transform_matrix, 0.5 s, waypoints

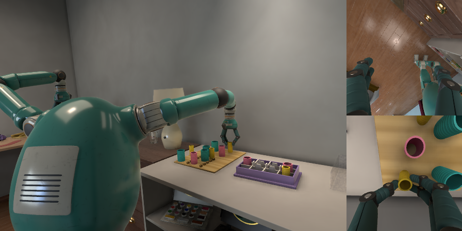R 556 -564 72, 1 1 -100, 50 86 1, 19, tips 0 -19 145, 12 19 146, -12 16 146. L 376 379 299, 0 0 -100, 0 -100 0, 126, tips 0 75 145, 12 -74 147, -12 -74 147. Base. Camera -668 -456 404, 98 18 -12, 17 -98 -7
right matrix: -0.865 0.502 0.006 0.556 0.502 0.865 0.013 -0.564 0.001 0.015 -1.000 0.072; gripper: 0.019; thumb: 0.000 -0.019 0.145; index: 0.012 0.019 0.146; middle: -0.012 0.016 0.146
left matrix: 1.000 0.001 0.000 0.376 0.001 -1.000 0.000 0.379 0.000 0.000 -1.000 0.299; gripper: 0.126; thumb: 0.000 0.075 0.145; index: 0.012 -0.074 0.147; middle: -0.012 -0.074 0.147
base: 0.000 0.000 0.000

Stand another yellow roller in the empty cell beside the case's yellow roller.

right matrix: -0.931 0.365 0.003 0.452 0.365 0.931 0.019 -0.602 0.004 0.019 -1.000 0.141; gripper: 0.004; thumb: 0.000 -0.006 0.140; index: 0.012 0.008 0.143; middle: -0.012 0.007 0.143
left matrix: 1.000 0.001 0.001 0.376 0.001 -1.000 0.000 0.379 0.001 0.000 -1.000 0.300
